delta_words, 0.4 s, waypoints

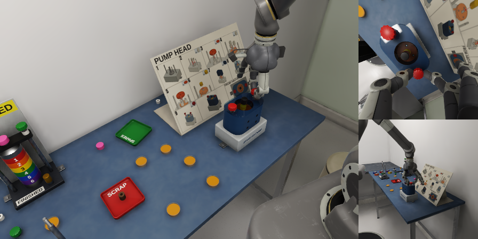R 220 530 706, 0 100 4, -5 -4 100, 21, tips 0 -23 175, 30 98 175, 0 21 177, -30 102 173. Base. Camera 703, -5 68 74, 100 7 0

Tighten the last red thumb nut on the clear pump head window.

R right 0 cw 49 close 15t500511496i500497501m500483494r500493503 B500500500
